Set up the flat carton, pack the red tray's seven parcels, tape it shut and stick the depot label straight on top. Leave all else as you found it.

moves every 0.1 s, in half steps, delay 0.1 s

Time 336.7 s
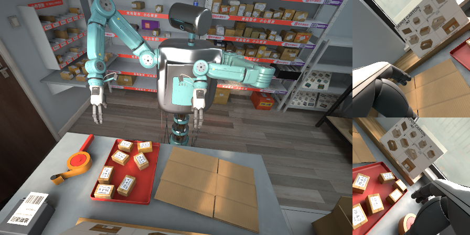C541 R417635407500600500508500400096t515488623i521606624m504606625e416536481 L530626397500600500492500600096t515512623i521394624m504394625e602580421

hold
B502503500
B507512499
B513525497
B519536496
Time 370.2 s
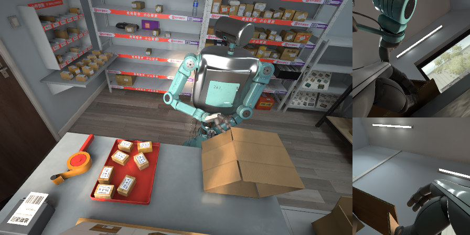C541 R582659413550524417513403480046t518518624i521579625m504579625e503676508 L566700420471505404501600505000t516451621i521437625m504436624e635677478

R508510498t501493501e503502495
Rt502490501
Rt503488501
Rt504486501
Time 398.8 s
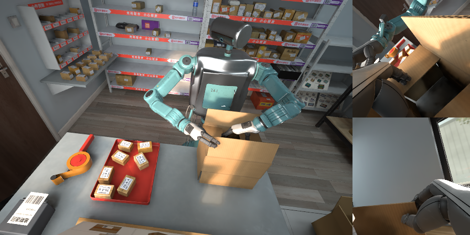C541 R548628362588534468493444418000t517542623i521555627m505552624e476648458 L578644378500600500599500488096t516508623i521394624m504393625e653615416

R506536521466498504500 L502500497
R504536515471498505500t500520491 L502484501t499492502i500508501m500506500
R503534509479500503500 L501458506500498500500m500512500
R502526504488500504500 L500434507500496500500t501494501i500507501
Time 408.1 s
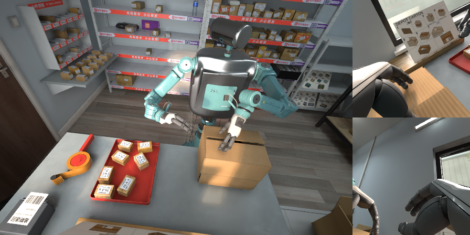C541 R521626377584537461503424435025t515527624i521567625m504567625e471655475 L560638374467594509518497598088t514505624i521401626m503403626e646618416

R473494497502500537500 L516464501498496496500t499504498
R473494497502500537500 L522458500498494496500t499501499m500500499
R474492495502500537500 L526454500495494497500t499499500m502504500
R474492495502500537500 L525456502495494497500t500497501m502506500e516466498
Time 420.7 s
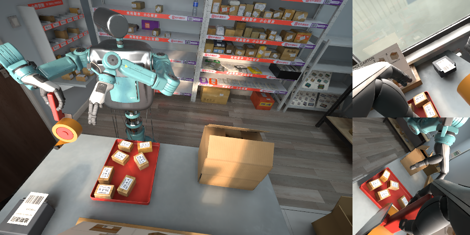C541 R379612388498598481599500490017t516532624i521563625m504565626e325610439 L423615384474597497499503600096t515509624i521399626m504397625e497603432

R499478502e503482502 L501482503e492496502
R500468500t500518493m500492496e508470503 L499470502e488490504
R501456503e509462504 L499460502e487478506
R502450504e513458502 L501452503e487472506
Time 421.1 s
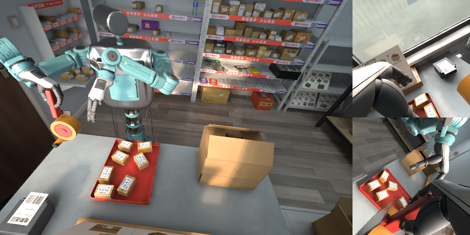C541 R379605389498598481599500490017t516532624i521563625m504565625e326604440 L423609384474596497499503600096t515509624i521399626m504397625e495601433

R502448501e513454502 L502450501e487466506
R500452500e511454502 L500452500e488464507
R500454500e507456504 L499456502e491466506
R500458500e507460504 L500462500e494468506
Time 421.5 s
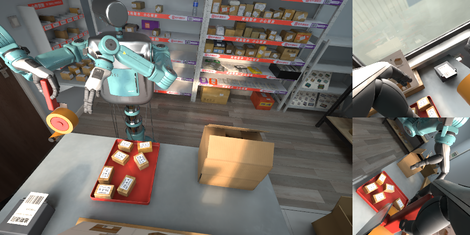C541 R379595389498598481600500490017t516532624i521563625m504565625e328595440 L423598384474597497499503600096t515509624i521399626m504397625e492593434

R500458500e508460503 L500462500e494468506
R500458500e505460503 L500462500e494468506
R501460503e505462503 L500462500e494468506
R501458503e505460503 L500460500e494466506
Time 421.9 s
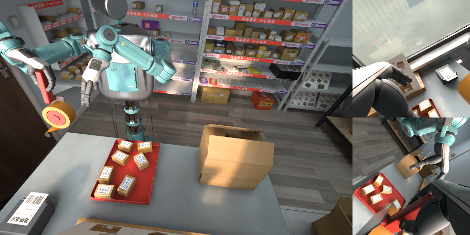C541 R379588388498598481599500490017t516532624i521563625m504565625e329589441 L423591384474597497499503600096t515509624i521399626m504397625e491588435

R500460500e505460503 L500460500e494466506
R500460500e506460502 L500462500e494468506
R500458500e506460502 L500462500e494466506
R500454500e506456502 L499458502e494464506
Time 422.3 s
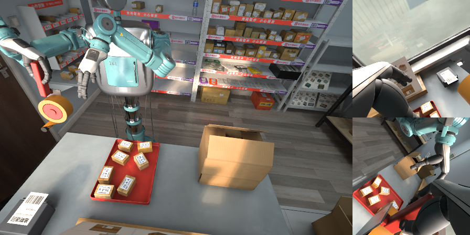C541 R379578388498598481600500490017t516532624i521563625m504565625e331578442 L423582384474597497499503600096t515509624i521399626m504397625e489578437

R500454500e505454503 L499458502e492464504
R500454500e506454502 L500456500e492464504
R500452500e507456500 L501454498e491464503
R502460501e507462500 L501462498e491470503
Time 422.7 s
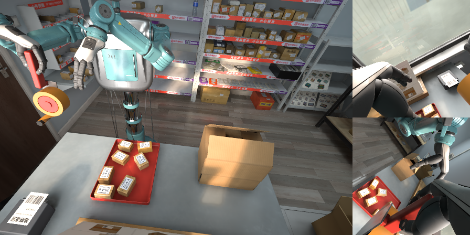C541 R379569388498598481599500490017t516532624i521563625m504565625e332569442 L423572384474596496499503600096t515509624i521399626m504397625e487570437

R502468501t499518494e503468502 L500472500e492476504
R500476500e503476502 L499478502e492484504
Le493498503
hold
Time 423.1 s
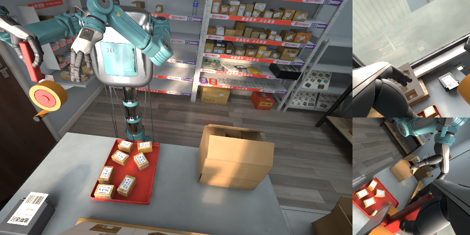C541 R379564388498598481599500490017t515532624i521563625m504565625e333564442 L423567384474596497499503600096t515509624i521399626m504397625e486567438

hold
hold
hold
hold
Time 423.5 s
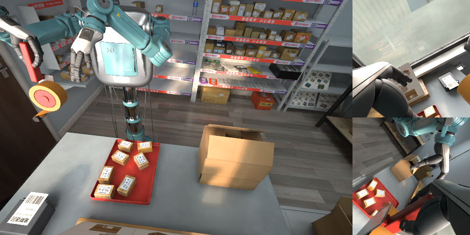C541 R379564388498598481599500490017t515532624i521563625m504565625e333564442 L423568384474597497499503600096t515509624i521399626m504397625e485568438

B500503500
B501508500
B503514499
B505520499
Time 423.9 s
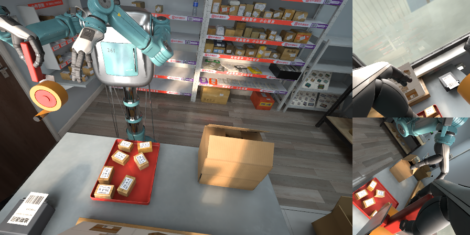C541 R381564388498598481599500490017t515532624i521563625m504565625e335564442 L425567384474597496499503600096t515509624i521399626m504397625e487568438

L506500499 B505526499
B506532499
B507537498
B509542498
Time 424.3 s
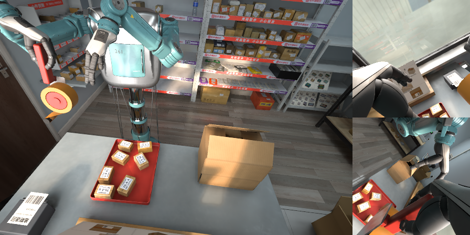C541 R393564386498598481599500490017t515532624i521563625m504565625e345564440 L437567381474597497499503600096t515509624i521399626m504397625e498567436

B510547498
B510552497
B511556497
B512559497
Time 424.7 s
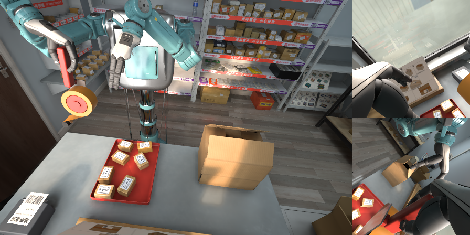C541 R417564381498598481599500489017t515532624i521563625m504565625e372564436 L461568376474597497500503600096t515509624i521399626m504397625e524567430

B512562497
B513564497
B513566497
B513568497
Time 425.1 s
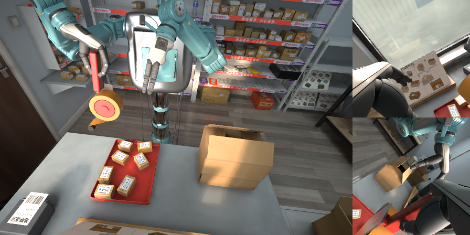C541 R445564376498598481599500488017t515532624i521563625m504565625e400564431 L489568370474597497501503600096t515509624i521399626m504397625e552567423

B514569497
B514570497
B514570497
B514569497
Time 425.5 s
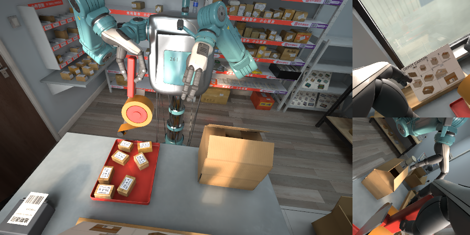C541 R475564369497598481599500487017t515532624i521563625m504565625e431564425 L519568363474597497502503600096t515509624i521399626m504397625e583567416

B514567497
B513565497
B512563497
B512560497
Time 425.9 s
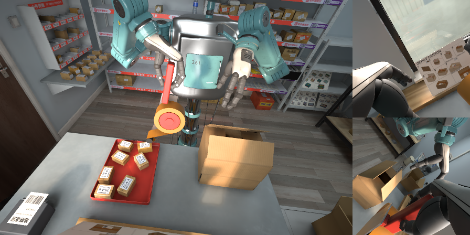C541 R500564364497598481599500486017t515532624i521563625m504565625e452564420 L544568358474597498503503600096t515509624i521399626m504397625e605567410

B511557497
B511553497
B510549498
B509544498
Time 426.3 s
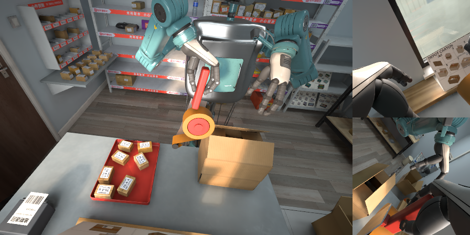C541 R527564358497598481599500485017t515532624i521563625m504565625e483564414 L570568351474596498504503600096t515509624i521399626m504397625e635567402

B508539498
B507534498
B505528499
B504522499
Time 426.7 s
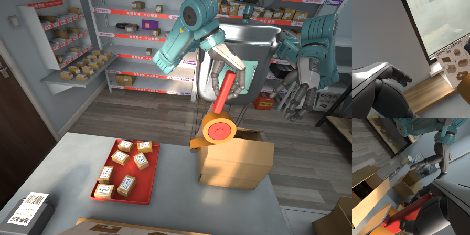C541 R541564354497598481599500484017t515532624i521563625m504565625e498564411 L585568347474596498504503600096t515509624i521399626m504397625e650567398

B503517499
B502511500
hold
hold
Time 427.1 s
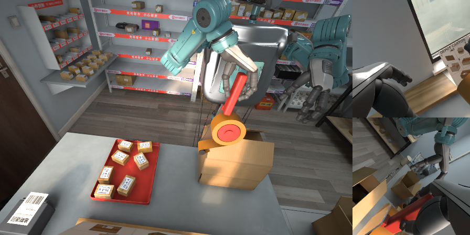C541 R546564353497598481599500484017t515532624i521563625m504565625e503564410 L590568346474596498505503600096t515509624i521399626m504397625e655567397

hold
hold
hold
hold
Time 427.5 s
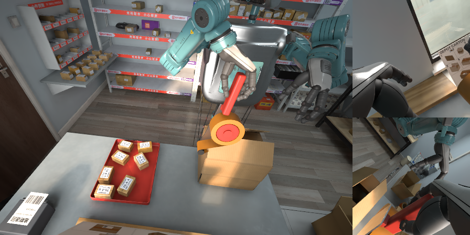C541 R546564353497598481599500484017t515532624i521563625m504565625e502564410 L589567346474597498505503600096t515509624i521399626m504397625e655567397

hold
hold
R469494518500500486500e462508521 L488538521500502500500t500497501m500503501e521514502
R440490532500500471500t501524491i500484494m501490496e432522541 L479576543t500496501m500502500e538522504
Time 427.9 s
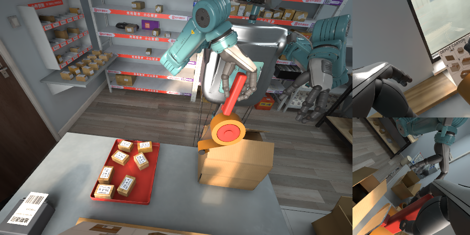C541 R544564354501598481599496485017t515532624i521563625m504565625e500565411 L588570348474596498505504600096t515509624i521399626m504398625e656568397

R425490541500500467500t501525491 L472594553500504500500t500487502i500505501m500504500e542526506
R424492543500498467500t501526490i499483493m501489495 L472592553500504500500t500499500i500502500m500502500e526534508
R427492541500498467500t502526490 L476592551502504501500t500494501i500503501m500503500e511550512
R430492537500498467500 L477592549502504501500t500505499i500493498m500500501e500556514
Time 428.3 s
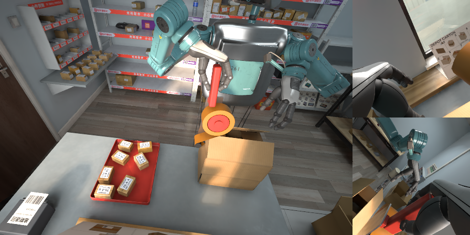C541 R529562363525595481595473485017t514532624i520562625m505565625e487572422 L583590359474597498507504600084t515502625i521405627m504401625e662577399

R429492539502500465500 L474592550500504500500t500501500i500494498m500501500e499556516
R429492539502500465500 L473592552500504500500t500493501i500501500m500503500e495554518
R441490535500498467500 L474590547500504500500t500483502i500507502m500506500
R461488527499498468500 L478592541t500483501i500506501m500506500
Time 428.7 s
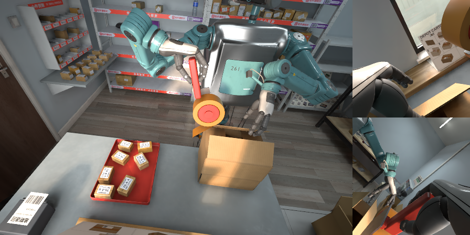C541 R515560371547586482585450485017t514532624i520562625m505565625e479578431 L577610369474596499510504599075t515496627i521407628m504404625e662588403

R495484511500500471500 L486594532500502500500t500510498i500494498m500496500
R529480495499500473500 L491592521
R566476484499498476500 L496588509e507536522
R588474476499498480500 L501580503t500507499
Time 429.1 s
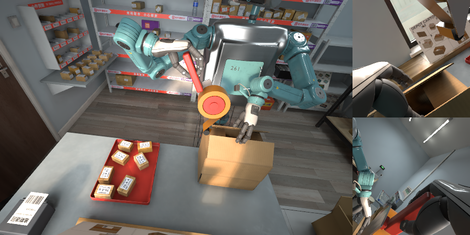C541 R521556371563576482574435486017t514532624i520562625m505565625e481583431 L574630374474596499511504599089t516504625i521402626m504400625e662598408

R600476475497500486500 L502566501t499503499e505534522
R604482477 L502554501e500532522
R605486483499500497500 L502538501t499496500i500501500
R607488487501500503500 L502528501t499491502i500505501m499504501
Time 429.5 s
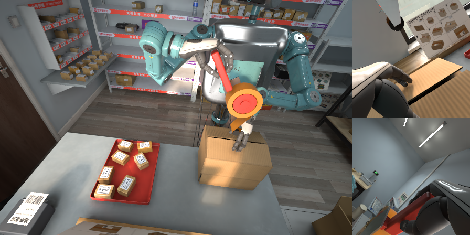C541 R540553367567572482571431487017t514532624i520562625m505565625e488585426 L574638374473596498511505599091t516507624i521401626m505400625e662603411

R609492488501500506500 L502524501t499489502i500506501m499504501
R609496488500502507500 L502522501t499492501i500503500
R606502491500502507500 L502520501t499495501m500503501
R605508493501500510500t504526490 L502518501i500498499
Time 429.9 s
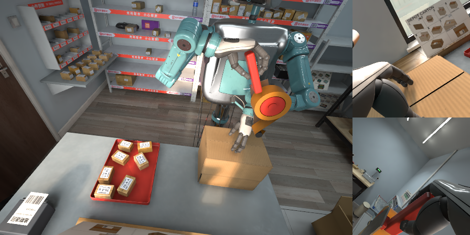C541 R566552365561577482576436486017t514532624i520562625m505565625e499584417 L574641374473596499511505599086t516504625i521406626m505400625e662604412

R604516495501500513500 L500518500t499497500m499502500
R603522496502500516500 L500520500t499498500i500497500
R603528501503500517500 L502520501t499499500
R602534502502500518500 L502520501501500498500
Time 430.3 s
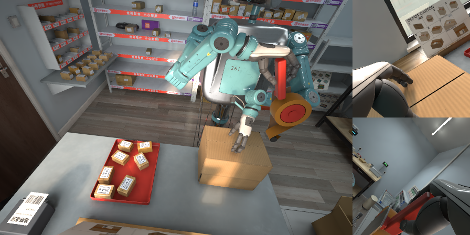C541 R588557365552584485583446485017t515532624i520562625m505564625e510580410 L574641374473596499511504599089t516505624i521403626m504400625e662604412

R602538502501500520500
R602538502503500521500 Lt499499501i500499500
R600540504503500521500 Lt499499500m500500501
R596544504503500521500
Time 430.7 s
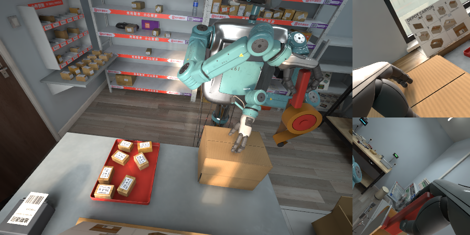C541 R610566366537592487591461484017t515532624i520562625m505564625e524576405 L574641374473596499512504599089t516506625i521401626m504402624e662604412

R585554501502502518500 Lt499496500i500502500m500500501
R573564502502502516500 Lt499495501m499501501
R558578503502500516500 Lt499496501m499501501
R547590502502500516500 Lt499497501i500499500m499500501
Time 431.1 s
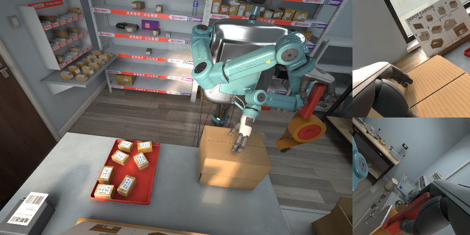C541 R626580367524596489595474483017t515532624i520562625m505564625e537576404 L574641374473596499512504599088t516506625i521404626m505401625e662604412

R538598504501500513500e518516505
R531592504499500512500e506502502 Lt499498500
R516556501e501496498
R504518498 Lt499497500
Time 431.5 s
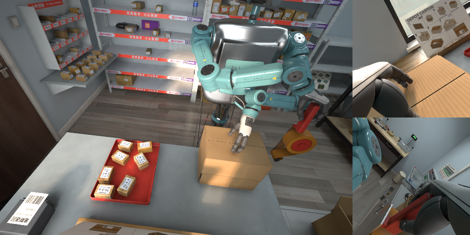C541 R632598368516598490597483483017t515532624i520562625m505564625e540578405 L574641374473596499512504599089t516506625i521402626m505401625e662604412

Lt499498501
R497498498
Lt499498500
Lt499497500i500501500
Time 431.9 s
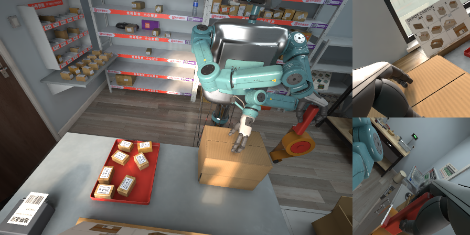C541 R632598368516598490597482483017t516532624i520562625m505564624e540577405 L574641374473596499512504599089t516505625i521402626m505402625e662604412

Lt499493501i500503501m500502501
R498498496 Li500503500
Lt499495501i500501500m500501501
Lt499496500i500499499
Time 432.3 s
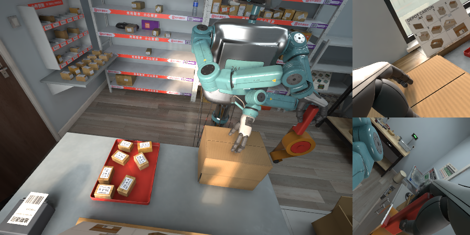C541 R632598368516598490597482483017t516532624i520562625m505564624e540578405 L574641374473596499512504599087t516505625i521405626m505401625e662604412

R498498499 Lt499497500
Lt499498500i500498499m499500500
R491498499503500502500 Li500498500
R479496503508498506500
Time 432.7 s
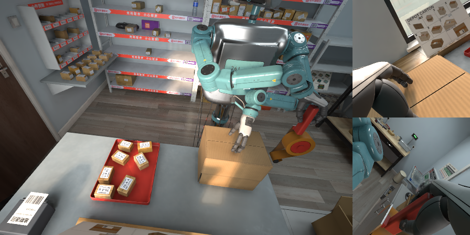C541 R632599368515598491597483483017t516532624i520562625m505564624e540577405 L574641374473596499512504599089t516506624i521403625m505401625e662604412

R474494502511498512500 Lt499498501
R482496502511498519500
R492496502508500527500e525442490 Lt499499500
R497496501507500533500e534420492
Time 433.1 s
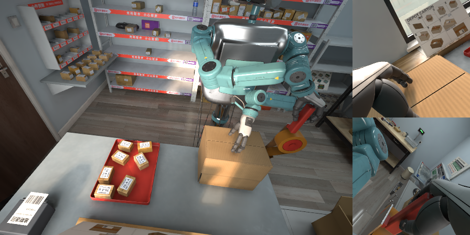C541 R628598370502600498599498484016t516531624i520562625m505563624e542571404 L574641374473596499512504599089t516506625i521402626m504401624e662604412

R497496498506500538500t502527489m499491497e549418499
R498498499505500539500e562424508 Li500499500
R498498499503502531500
hold
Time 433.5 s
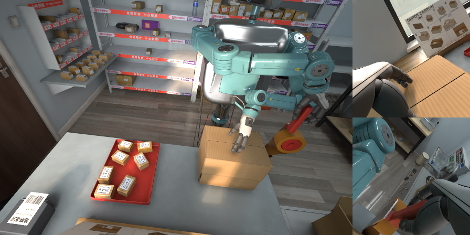C541 R627598370477597501596523484017t516532624i519564625m504564624e553556404 L574641374473596499512504599090t517506624i521401626m505401624e662604412

hold
R492500497
hold
R497496498501500510500t501525490i501480493
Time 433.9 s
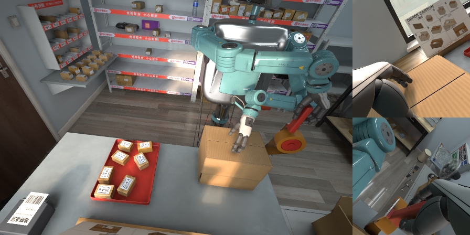C541 R627598370477597501596523484017t516532624i519564625m504564624e553556404 L574641374473596499512504599090t516506624i521401626m505401624e662604412

R497488498501500520500e542468513 Le501506506
R497476498503500521500e548454518
R494464498e534458513
R488462499500500507500t500523491m501487495e509466508
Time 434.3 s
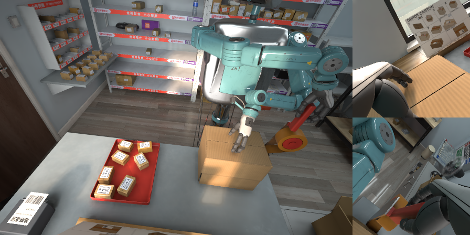C541 R627594369470595502594530484018t516534623i521566625m504566625e558551406 L574641374473596499512504599090t517506624i521401626m505401624e662604412

R486462500499502502500e496466502
R479468498498502492500e467476492
R473474501498500482500
R465480503496500473500
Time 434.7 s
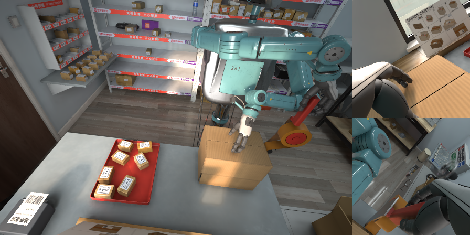C541 R625586370480598500597520483017t515532624i521564625m505565625e549546405 L574641374473596499512504599090t517506624i521401626m505401624e662604412

R457484503497500469500
R455488504498500470500
R455492504499500473500
R456496505497500476500
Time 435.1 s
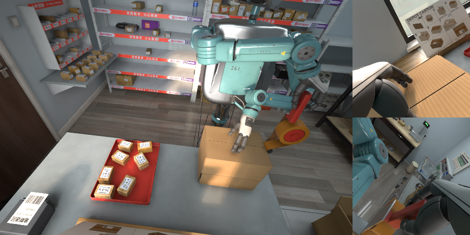C541 R617584370501600498599499483017t514532624i522563625m505565625e529551403 L574641374473596499512504599090t516506624i521401626m505402624e662604412

R453500505497500479500t503525490i499482493
R451500506498500484500
R447500504501498488500 L502518501
R447502504501498491500
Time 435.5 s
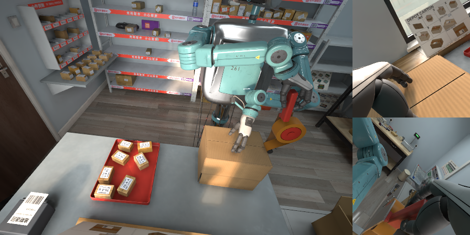C541 R607584372513599496598486484017t514532624i522563625m505565625e514557405 L574641374473596499512504599090t516506624i521401626m505401624e662604412

R445502504500500493500
R446502505501500496500t504525490
R447502504501500496500
R450504503501500496500
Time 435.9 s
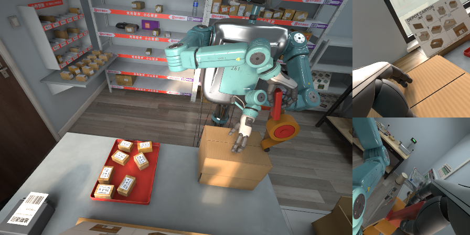C541 R596584373519598495597481484017t515532624i522563625m505564625e503561409 L574641374473596499512504599090t516506624i521401626m505401624e662604412

R452504504
R465504503501500498500
R483502501
hold
